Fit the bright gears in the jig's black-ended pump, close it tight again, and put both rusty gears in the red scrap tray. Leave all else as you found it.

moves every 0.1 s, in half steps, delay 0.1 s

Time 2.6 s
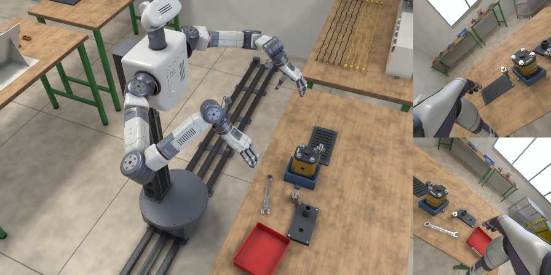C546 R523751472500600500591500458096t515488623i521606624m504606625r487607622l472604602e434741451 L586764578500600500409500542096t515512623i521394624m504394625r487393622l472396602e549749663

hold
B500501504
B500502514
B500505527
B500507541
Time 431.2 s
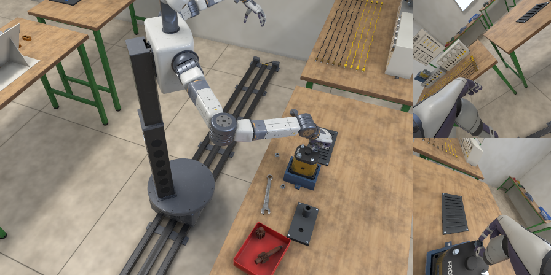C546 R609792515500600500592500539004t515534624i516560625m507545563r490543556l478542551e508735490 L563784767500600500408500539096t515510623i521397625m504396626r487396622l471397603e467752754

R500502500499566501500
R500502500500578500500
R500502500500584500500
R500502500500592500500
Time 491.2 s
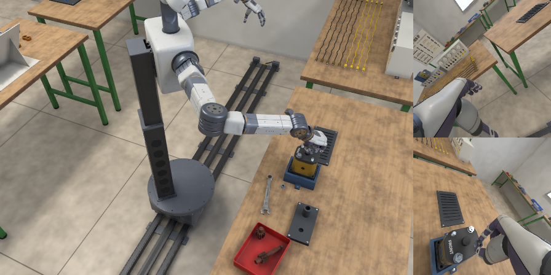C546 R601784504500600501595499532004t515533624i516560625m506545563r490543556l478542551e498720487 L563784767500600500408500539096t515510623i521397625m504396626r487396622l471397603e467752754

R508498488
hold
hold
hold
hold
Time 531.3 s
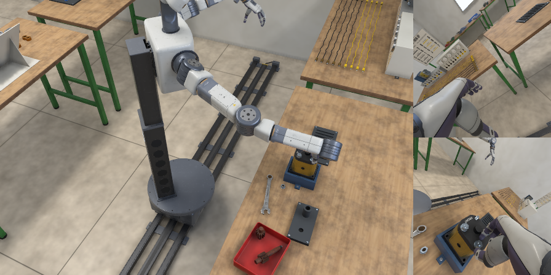C546 R603793502501600508508492599011t515528624i516565625m507544567r490540560l478540554e533742507 L563784767500600500408500539096t515510623i521397625m504396626r487396622l471397603e467752754

Rr500500502l500500502
R499500501500498500500m500501504r500500502
R499502499500496500500
R499502499500496500500t500504500i500496500m499500502r500500503l501499503
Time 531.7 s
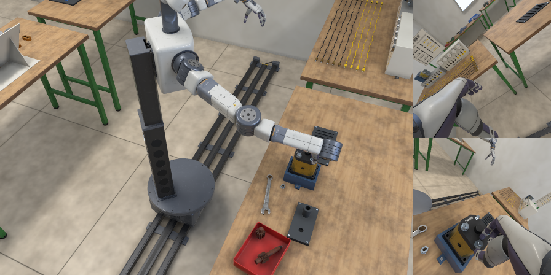C546 R603793502500600508507492599012t515528624i515566625m507543572r490540563l478540557e533742507 L563784767500600500408500539096t515510623i521397625m504396626r487396622l471397603e467752754

hold
Rt500504500i500496500
Rt500503500i501495500
Rt500503500i500499500
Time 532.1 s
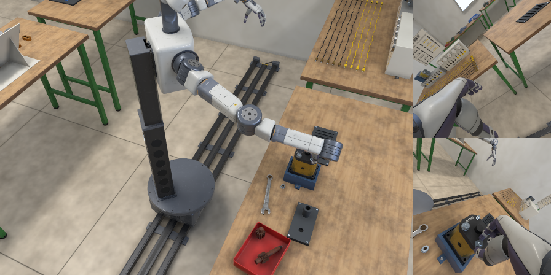C546 R603793502500600508506492600006t515532624i515563626m506543574r490540566l479539559e534742508 L563784767500600500408500539096t515510623i521397625m504396626r487396622l471397603e467752754

Rt500501501i500501500
Rt501508498i502489497m500500499r500500499l500501499
Rt502520492i504477491m500500497r500500497l501501498
Rt504530486i506468485l501500497
Rm500500497r500500497l501500497
Ri506469485m500500497r500500497
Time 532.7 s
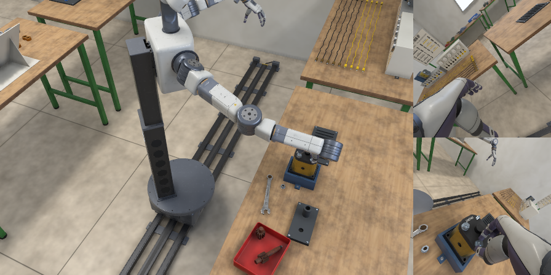C546 R603793502500600508506492600003t515534624i516561625m506544572r490540564l479539558e534742508 L563784767500600500408500539096t515510623i521397625m504396626r487396622l471397603e467752754

Rm500500497r500500497l500500498
Rm500500497r500500497l500500498
hold
Rt503529487m500500497r500501497l500501498
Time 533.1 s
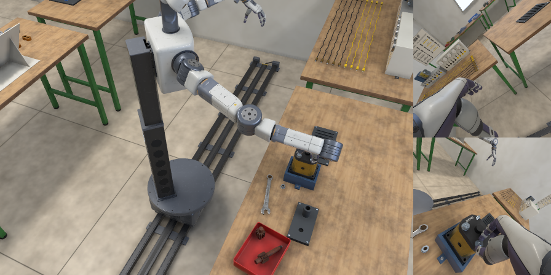C546 R603793502500600508506492600002t515535624i516560625m506544567r490540560l479539554e534742508 L563784767500600500408500539096t515510623i521397625m504396626r487396622l471397603e467752754

hold
R501500499500506500500m500500497l500501498
R501500499499514499500r500501499
R500500497499538499500m500501498r500501499l500501499
R500500497499562499500
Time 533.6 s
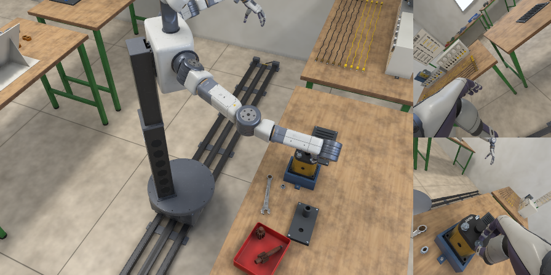C546 R603793502500600508509492599002t515535624i516560625m506544564r490541557l478541552e532742506 L563784767500600500408500539096t515510623i521397625m504396626r487396622l471397603e467752754

R499500496501588499500
R499500499501606499500r500501499
R499500499501604499500
R499500499500590497500
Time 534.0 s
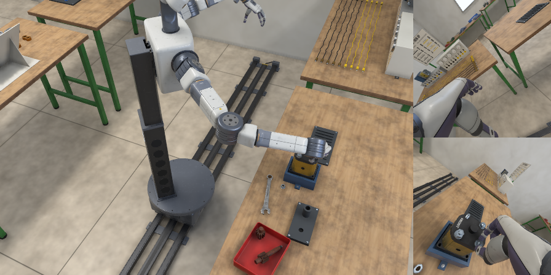C546 R603793502504600505560494580003t515535624i516560625m506545563r490542556l478541551e511735492 L563784767500600500408500539096t515510623i521397625m504396626r487396622l471397603e467752754

R499500496500578497500
R499500496500570497500
R499502496501564499500
R499502496501560499500t508529487r499501500e487476498
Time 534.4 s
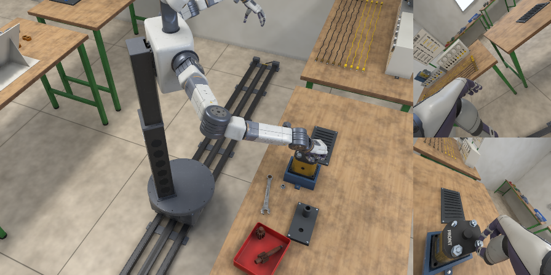C546 R603793502507600502593493536003t512535624i516560625m506545563r490542556l478541551e500723488 L563784768500600500408500539096t515510623i521397625m504396626r487396622l471397603e467752754

R499502496500556500500
R499502496499556499500
R499502496499562499500
R499502496500568500500
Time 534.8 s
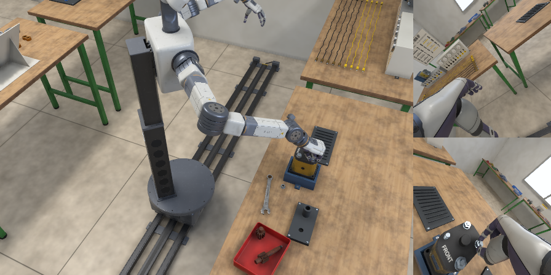C546 R603793502507600500600493503002t512535623i516560625m506545563r489543556l478541551e499719487 L563784767500600500408500539096t515510623i521397625m504396626r487396622l471397603e467752754

R500502497499574499500
R499502496499572499500t509528487
R499502496499568499500
R499502496500562500500
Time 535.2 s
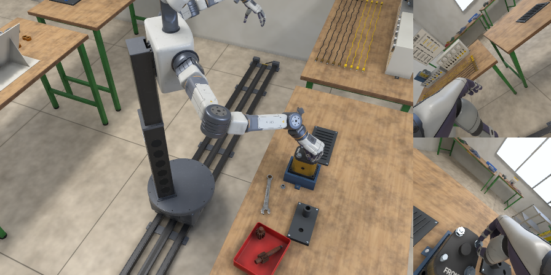C546 R603793502507600496588492454002t512535623i516560625m506545563r489543556l478541551e502724488 L563784767500600500408500539096t515510623i521397625m504396626r487396622l471397603e467752754

R499502499499556501500
R499502499499550501500
R499502499497542500500
R499502499497530500500t509530486
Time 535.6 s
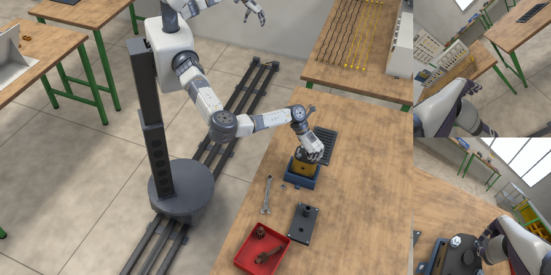C546 R603793502505600494564492423003t513534624i516560625m506545563r489543556l478541551e508734490 L563784767500600500408500539096t515510623i521397625m504396626r487396622l471397603e467752754

R499500499500492500500
hold
hold
hold
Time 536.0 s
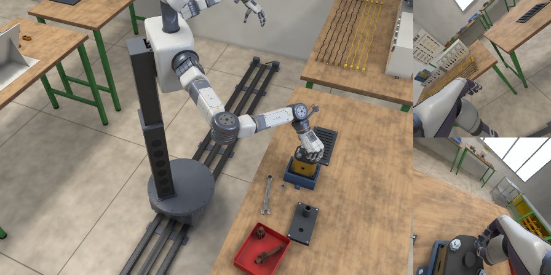C546 R603793502505600494561492421003t513534624i516559625m506545563r489543556l478541551e509735491 L563784767500600500408500539096t515510623i521397625m504396626r487396622l471397603e467752754

hold
R499500499500508500500
R497502500500518500500
R497502500500528500500
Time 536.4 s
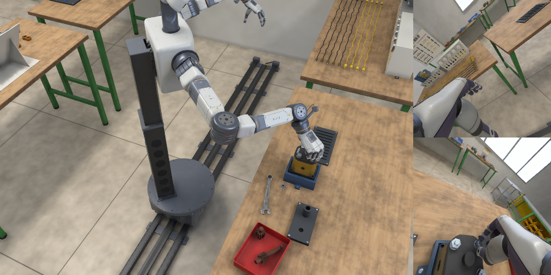C546 R603793502505600494560492420003t513534624i516559625m506545563r489543556l478541551e509735491 L563784767500600500408500539096t515510623i521397625m504396626r487396622l471397603e467752754

R497502500499536501500t511530486i506471486
R497502500499540501500
R497502500500540500500
R497502500500532500500
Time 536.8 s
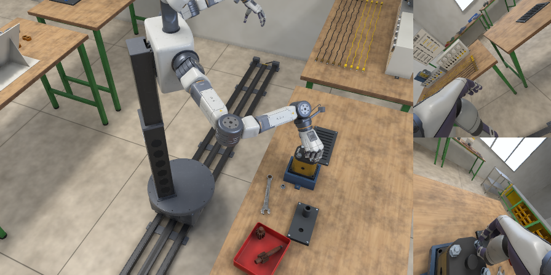C546 R603793502503600493541492409003t511534623i516560625m506545563r489543556l478541551e514741494 L563784767500600500408500539096t515510623i521397625m504396626r487396622l471397603e467752754

R497502500499522501500
R497498500500500500500t515531486
hold
hold
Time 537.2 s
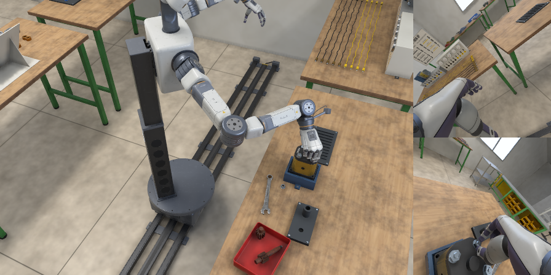C546 R602793501502600492528492404001t515535623i516558625m506545563r489543556l478541551e517744496 L563784767500600500408500539096t515510623i521397625m504396626r487396622l471397603e467752754

Rt508529486i505477488
Rt501522489i504479488
R507504499500500500500
Rt502522489
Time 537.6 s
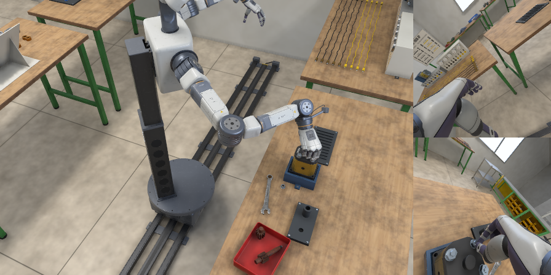C546 R601792501502600492530492405000t517541622i517552623m506545563r489543556l478541551e516743496 L563783767501600500408501539096t515510623i521397625m504396626r487396622l471397603e467752754

hold
hold
hold
R503502500500500500500
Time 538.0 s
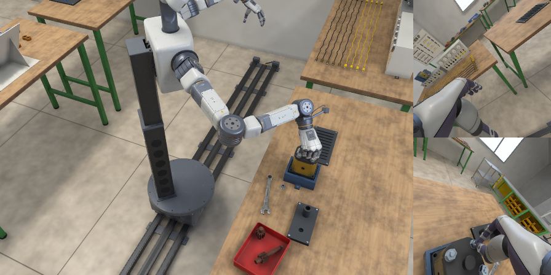C546 R601792501502600492529492405000t515541622i517551623m506545563r489543556l478541551e516743495 L563784767501600500408500539096t515510623i521397625m504396626r487396622l471397603e467752754

hold
Ri504480488
Rt503521489
R500500500500500500500
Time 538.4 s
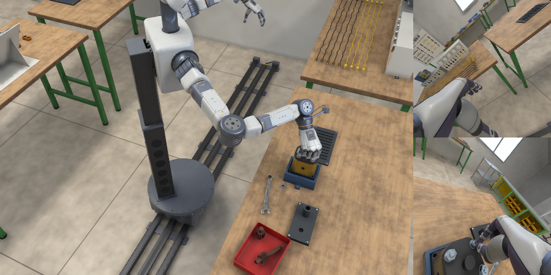C546 R601792501502600492528492405000t515541622i517551622m506545563r489543556l478541551e516743495 L563784767500600500408500539096t515510623i521397625m504396626r487396622l471397603e467752754

Rt503520489i504481489
Rt503519489i504482490
Ri504483490
Rt503518490i504484490
Rt502510494i503492495m500500502r500499502l500500501
R503500500t500494500i500508502m500500504r501496504l500499503
Rt500483503i498518505m500499508r501498508l501497506
